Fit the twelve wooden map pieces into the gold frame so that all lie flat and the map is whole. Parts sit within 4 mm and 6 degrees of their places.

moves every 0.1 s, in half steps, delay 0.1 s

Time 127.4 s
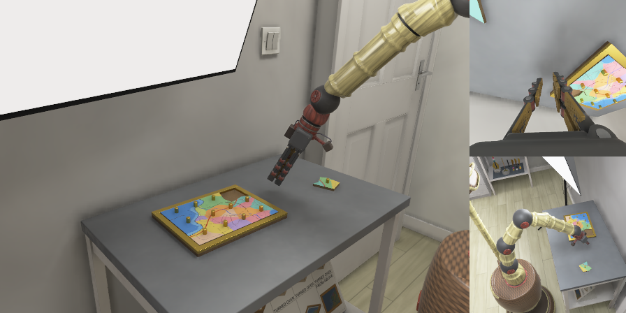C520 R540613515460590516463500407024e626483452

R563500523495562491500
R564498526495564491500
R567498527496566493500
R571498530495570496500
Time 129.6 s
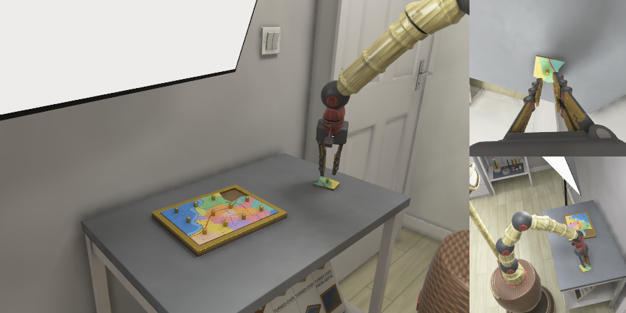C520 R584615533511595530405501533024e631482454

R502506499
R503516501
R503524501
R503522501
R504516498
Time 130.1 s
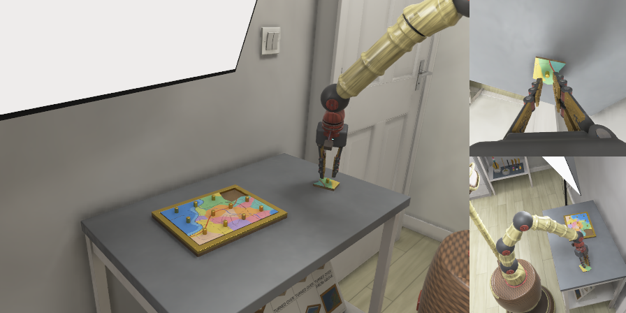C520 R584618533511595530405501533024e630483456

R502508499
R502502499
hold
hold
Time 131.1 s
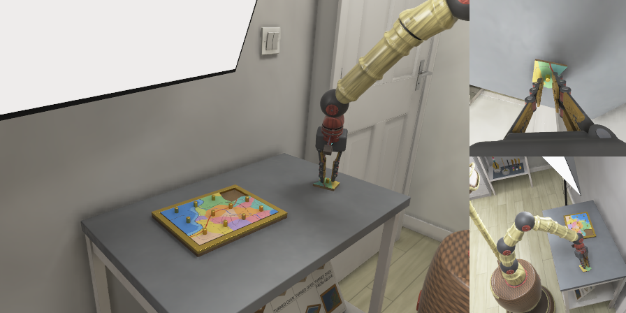C520 R584621533511595530405501533013e628484457

hold
hold
hold
hold
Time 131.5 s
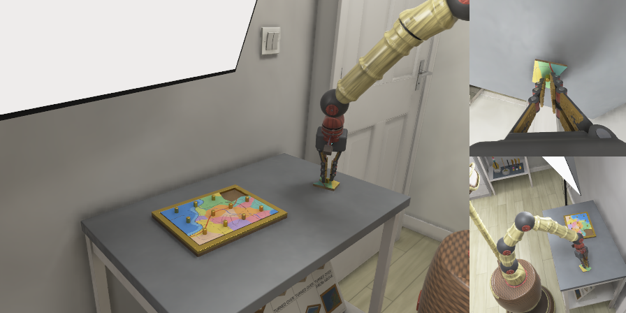C520 R584621533511595530405501533010e628484457

hold
R501488497
R501472497
R496462497501496502500
R490462494501488502500
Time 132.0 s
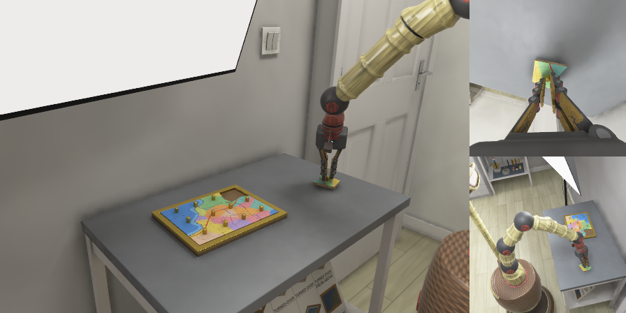C520 R583617533511595530405501532010e630482455

R474472489500472500500
R451480481500450500500
R435488476500434500500
R431492474500426500500
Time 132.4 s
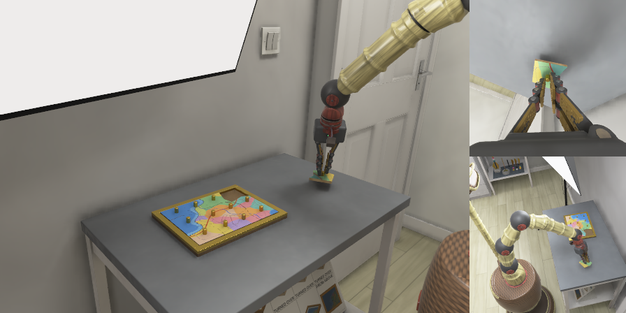C520 R577613530503595532400501508010e631481452

R429494475500426500500
R429496475500426500500
R429498475499426503500
R430498476499424503500
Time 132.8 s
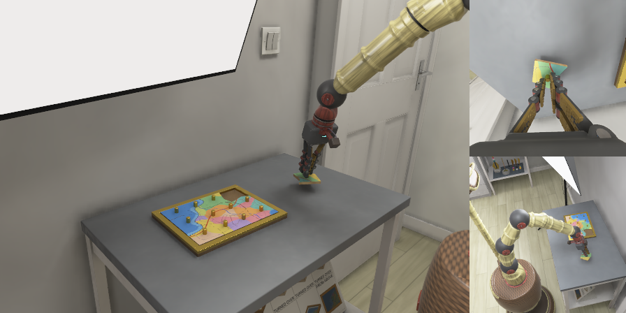C520 R562613525488595529409502459010e630480451

R430496476501424502500
R429496477500426500500
R426494477498426501500
R427492478498426501500
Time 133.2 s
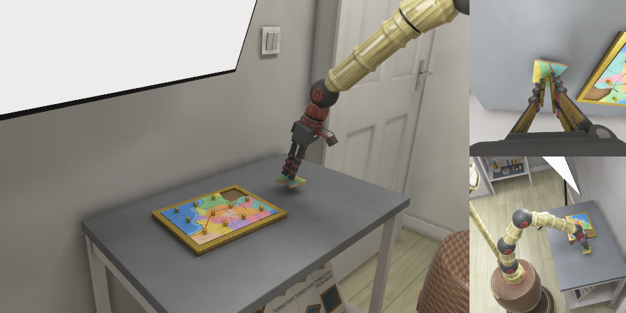C520 R548612520476595520441501419010e627481452

R427488478499426503500
R429488477499426503500
R428488476499424503500
R426490477500424500500
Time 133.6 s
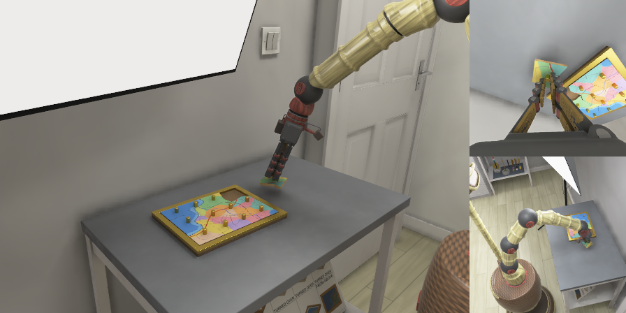C520 R533611516469595504488501401010e621485457

R424492477500426500500
R424496477498426501500
R426498477499426503500
R428498476499426503500
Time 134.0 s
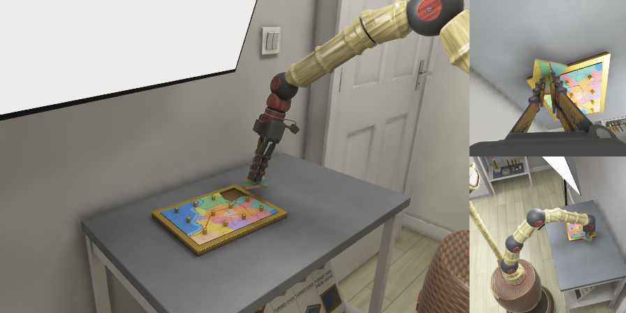C520 R518610511472595488539500408010e611492462

R433500477501432502500
R442504481501442502500
R458510486501458502500
R480516493499478503500
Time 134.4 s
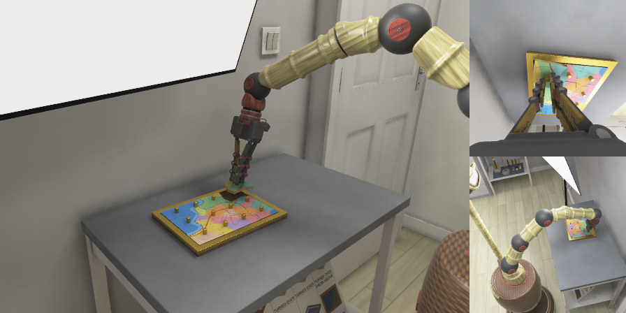C520 R504611507480595477575500434010e599502467

R495512498499492503500
hold
R503498501
hold
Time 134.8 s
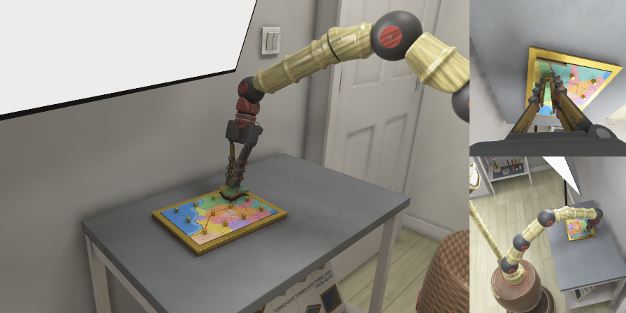C520 R503614507481595476579500439010e595506468

hold
R503500501
R504504498
R504508498
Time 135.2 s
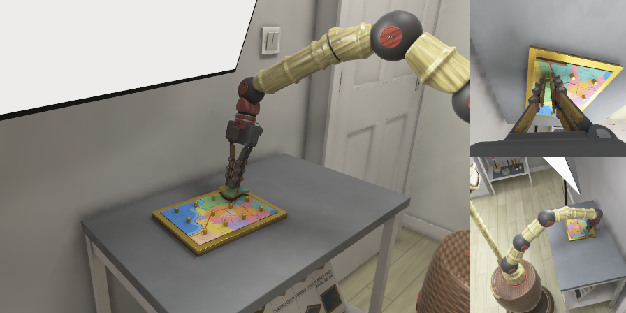C520 R503614507480595476579500438010e595506468

R504508498
R503508501
R504508500
R504506498
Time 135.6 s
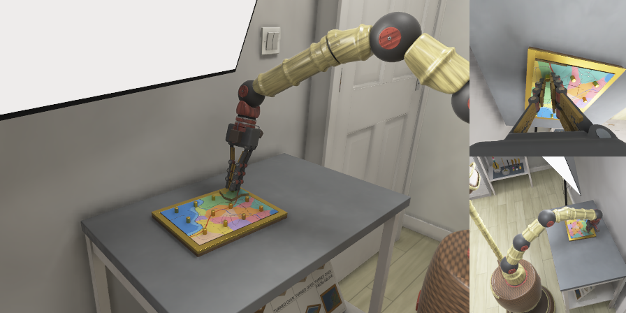C520 R503617506480595476579500438010e594507469

R504506498
R503506496499500498500
hold
hold
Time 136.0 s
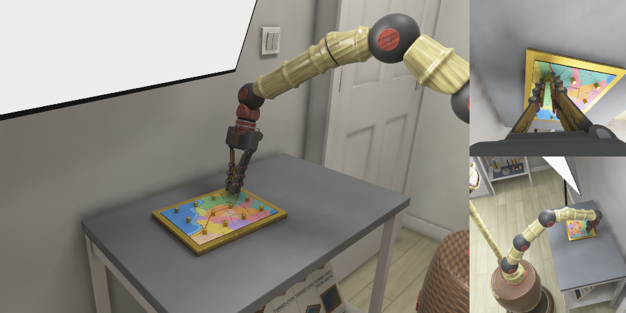C520 R503618506481595475579500438010e594507469

hold
hold
R503498501500500500514
hold
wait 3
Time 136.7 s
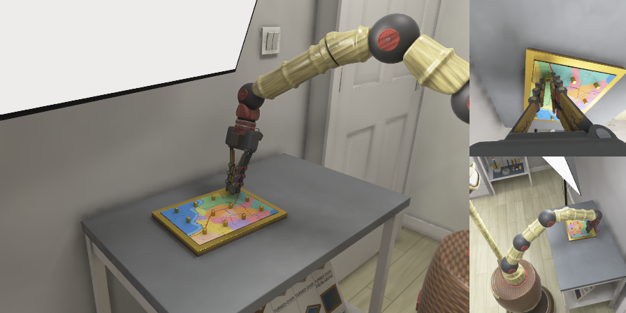C520 R503619506481595475579500438013e594508469

hold
hold
hold
R504490498
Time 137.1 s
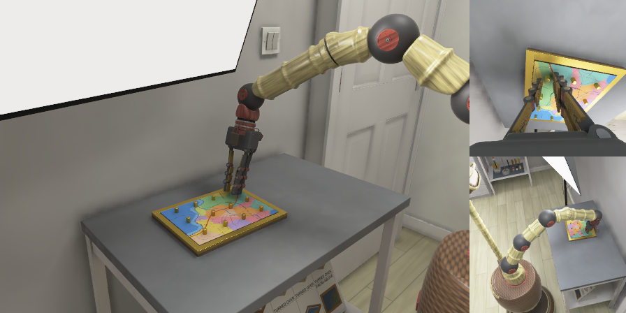C520 R503619506481595475579500438024e594508469

R503472501
R503452501
R503436501
R509434509
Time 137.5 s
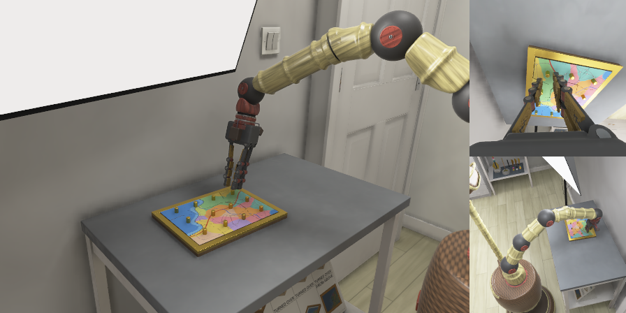C520 R503611506481595476579500438024e596505467

R525438530
R545444553
R554452566
R554452566
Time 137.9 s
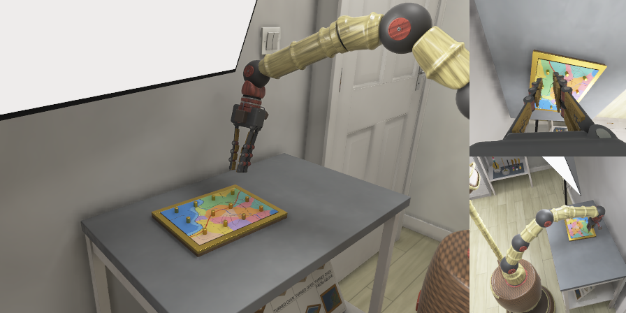C520 R508601513481595476579500438024e600502468

R549448557
R540444549
R529456532
R519474519
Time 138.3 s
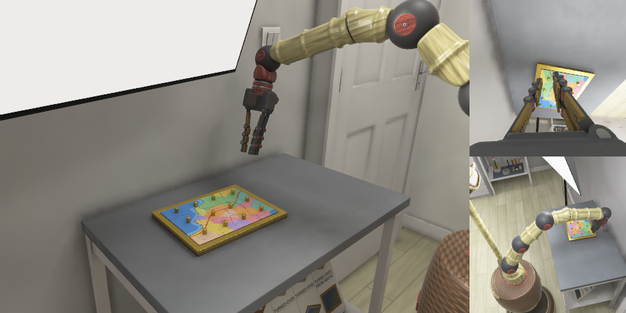C520 R517592524481595475579500438024e605500472

R508488507
hold
hold
hold
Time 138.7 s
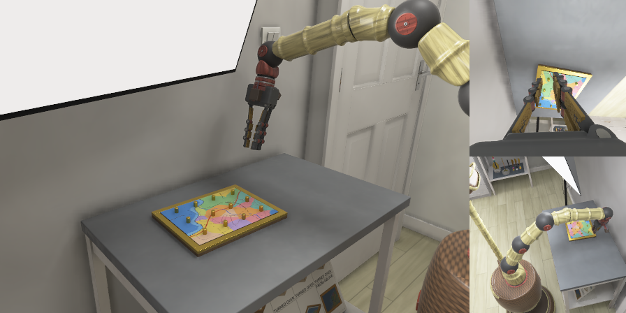C520 R518590526481595475579500438024e606499473

hold
hold
hold
hold
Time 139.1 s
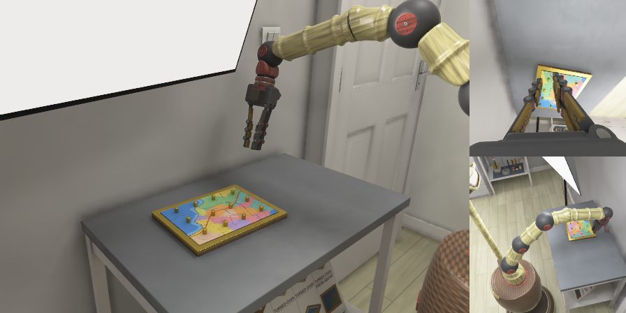C520 R518590526481595475579500438024e606499473

hold
hold
hold
hold
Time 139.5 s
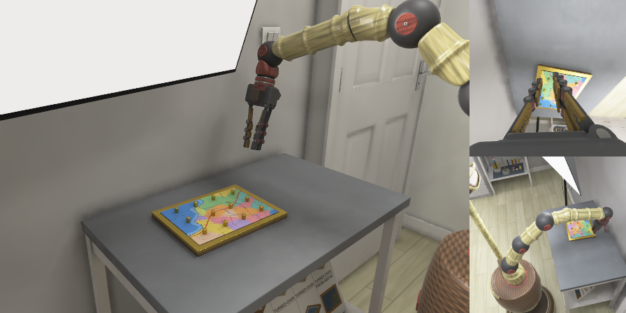C520 R518590526481595475579500438024e606499473

done
